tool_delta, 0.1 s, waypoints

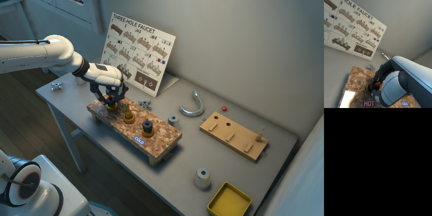R -208 636 707, 0 100 0, 89 0 45, 27, tips 19 40 176, 34 88 178, 9 87 178, -14 61 80, -31 59 72. Base. Camera 777, 0 70 71, 100 1 0

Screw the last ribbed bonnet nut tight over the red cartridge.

R501500500500500501505t500497500i501503500m499503500r500500500l501500501 B500500500
